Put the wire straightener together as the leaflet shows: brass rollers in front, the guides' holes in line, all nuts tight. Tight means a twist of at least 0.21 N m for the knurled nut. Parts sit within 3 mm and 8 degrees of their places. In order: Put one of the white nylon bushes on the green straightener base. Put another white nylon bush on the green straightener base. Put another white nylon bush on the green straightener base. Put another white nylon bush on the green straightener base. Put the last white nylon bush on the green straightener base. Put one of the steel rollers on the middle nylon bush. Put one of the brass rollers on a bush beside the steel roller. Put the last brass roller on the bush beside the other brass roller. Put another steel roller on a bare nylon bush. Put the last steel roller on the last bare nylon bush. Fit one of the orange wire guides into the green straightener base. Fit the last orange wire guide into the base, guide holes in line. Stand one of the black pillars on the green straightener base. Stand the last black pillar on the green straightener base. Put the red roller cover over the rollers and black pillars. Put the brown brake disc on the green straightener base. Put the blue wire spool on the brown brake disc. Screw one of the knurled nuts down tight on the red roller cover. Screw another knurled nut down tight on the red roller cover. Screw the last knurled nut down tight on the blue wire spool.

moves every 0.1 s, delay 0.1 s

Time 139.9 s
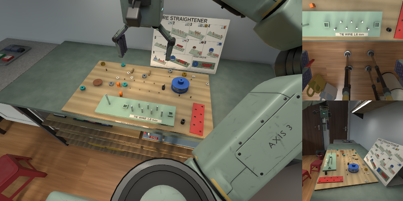C551 R495555334500600500598500479120e566529291

hold
B501502500
B502507500
B504514500
B506522500
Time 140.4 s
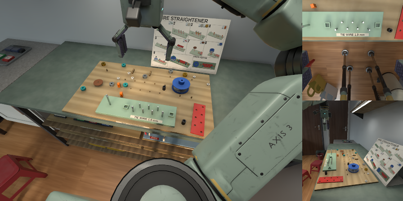C551 R495555334500600500598500479120e566529291

B508528500
B509533500
B510537501
B511540501
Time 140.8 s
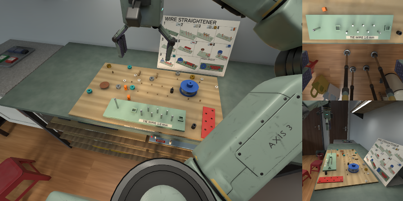C551 R495555334500600500598500479120e567529290

B511541500
B511540500
B511538500
B510535500
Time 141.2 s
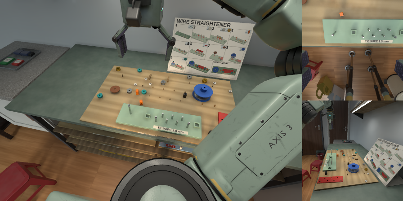C551 R495555334500600500598500479120e568529290

B509531500
B508527500
B506520500
B504514500
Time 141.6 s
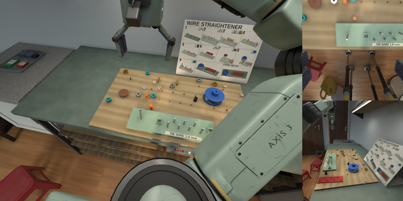C551 R495555334500600500598500479120e567529290

hold
hold
hold
hold
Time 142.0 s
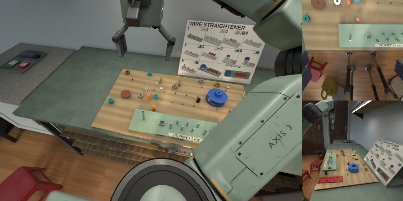C551 R495555334500600500598500479120e565529291

hold
hold
hold
R500494503
R500491507500500500483
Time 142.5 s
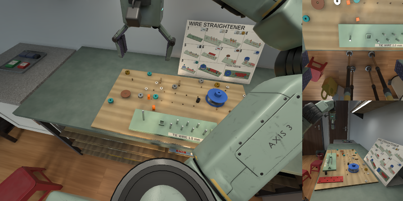C551 R495555334500600500598500479120e566529291

R499505516
R498523526500500500465
R498536531
R498540531500500500460
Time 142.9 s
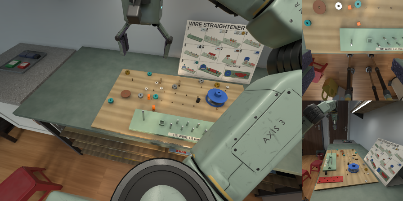C551 R495557341500600500598500479109e564531295

R499542531501500500467
R499543530501500500460e499518514
R499544530501500500468
R499543528501500500460
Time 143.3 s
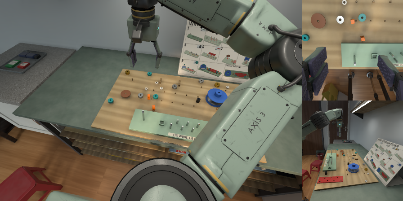C551 R494575354500600499598500479073e563539302

R498545528
R498545527501500500473
R498546526
R499546525
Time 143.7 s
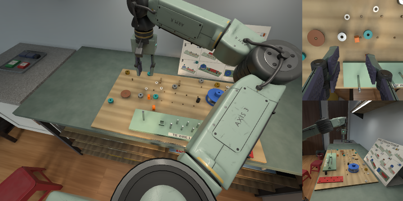C551 R493593366500600499598500479037e561548309

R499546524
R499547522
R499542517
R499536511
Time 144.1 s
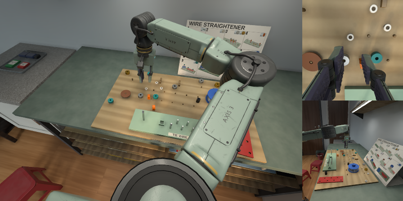C551 R493613376500600499598500479028e559558315

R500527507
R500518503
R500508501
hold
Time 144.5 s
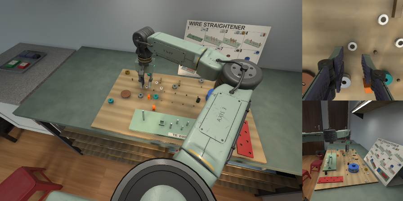C551 R493625379500600500598500479028e558564317

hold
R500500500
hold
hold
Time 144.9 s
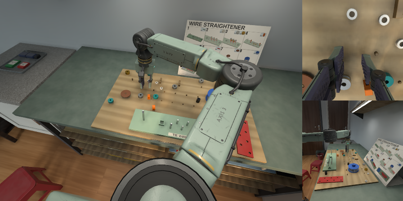C551 R493626379500600500598500479028e558564317

R501494505
R502488512
R505489524
R506494534
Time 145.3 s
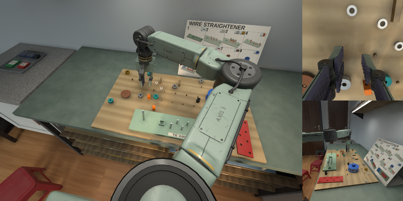C551 R493623382500600500598500479028e557563318

R507501536
R506507531
R505510522
R503510512
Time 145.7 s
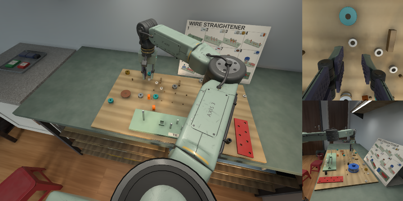C551 R496623395500600499598500479028e549564323

R501507505
hold
hold
hold
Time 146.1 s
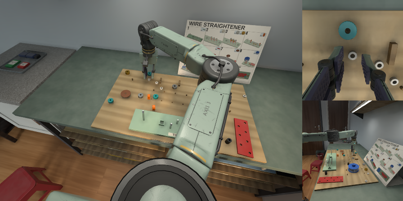C551 R496626399500600500598500479028e547566324

R500505500
R500511500
R500512500
R500509500500500500482
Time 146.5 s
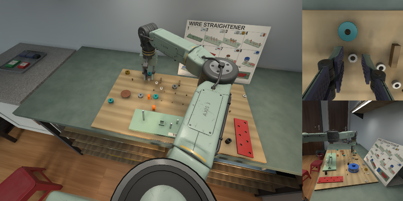C551 R496629399500600500598500479028e548567324

R500506500
hold
R500501500
hold
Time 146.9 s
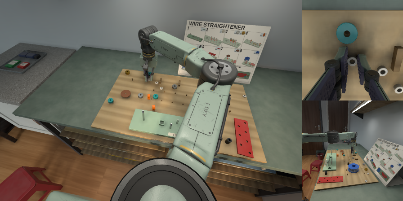C551 R497631399500600500598500479014e548568324

hold
R500490499500500500496
R501480497500500500505
R505472487
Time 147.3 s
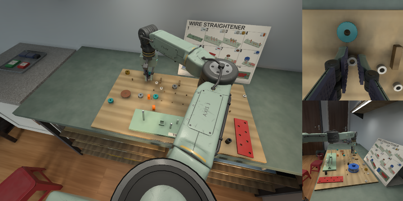C551 R497628398500600500598500479014e548568324

R511473475
R516475464
R518481458
R520485453
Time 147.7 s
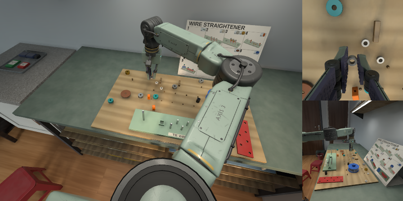C551 R501617387500600501598500479014e556561318

R521489452
R521492451
R520494451
R521496451
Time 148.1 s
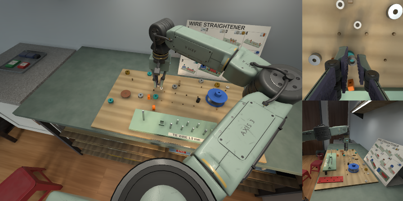C551 R510613366500600501598500479014e571558303

R520497452
R521499451
R521501451
R521503451
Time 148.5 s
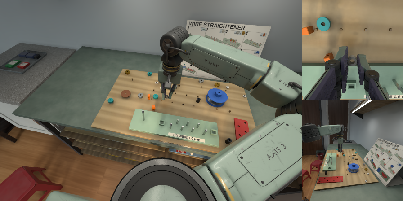C551 R519612346500600501598500479014e582557285

R520505452
R517507458
R514509466
R509512479
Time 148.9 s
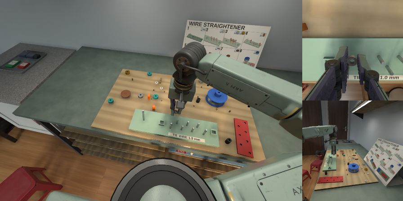C551 R526614327500600501598500479014e590559265

R504512490
R501508497
hold
hold
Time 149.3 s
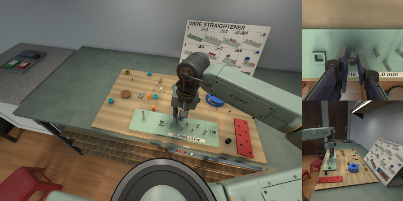C551 R528618323500600500598500479014e591562259

hold
R500502501
R501503501
R501505501
R500506500
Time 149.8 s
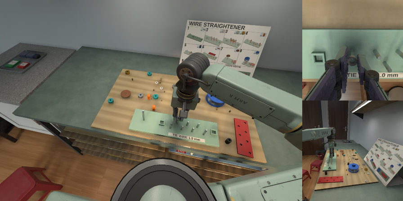C551 R528619323500600500598500479014e591562259

R500507500
R500508500
R500513500
R500517500
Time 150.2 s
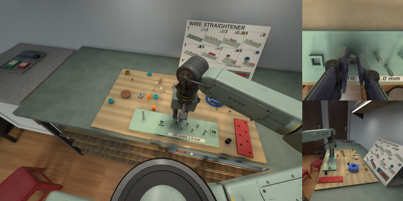C551 R528622323500600500598500479014e592564259

R500515500
R500508500
R500503500
hold
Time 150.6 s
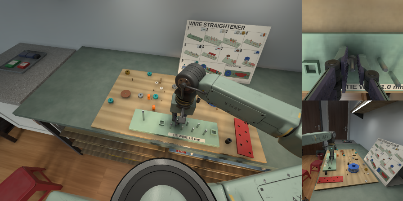C551 R528627323500600500598500479014e592566259

hold
R500501500500501501510
R500501500500501500506
R500501500500500500500
hold
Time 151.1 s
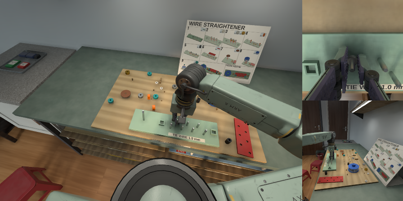C551 R528627323500600500597500478014e592567259

hold
hold
hold
hold
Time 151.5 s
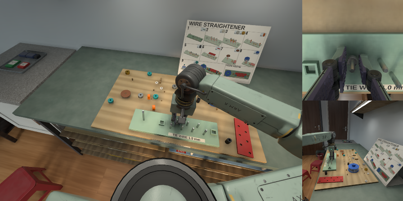C551 R528627323500600500598500478020e592567259

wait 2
R500491500
R500480500
R499470502
R498466508500500500503
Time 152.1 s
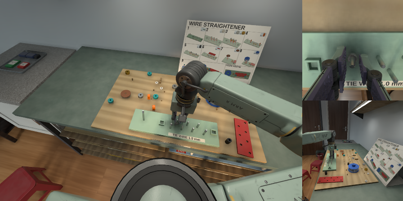C551 R528623323500600500598500478020e592565259

R494473523
R490483538500499500504
R488492547
R488497549500499500500
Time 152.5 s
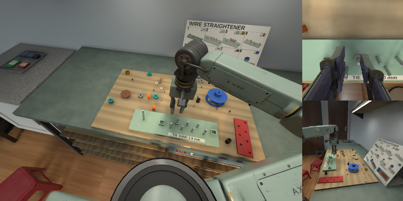C551 R526612332500600500598500479024e589559268

R488500549500499500500
R488503548501499500504
R488506548501499500500
R488509548501499500500
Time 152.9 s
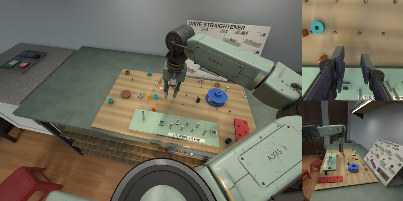C551 R521612353500600499598500480027e582558286

R488513548501499500500
R488518545501498500500
R491521536
R494523526
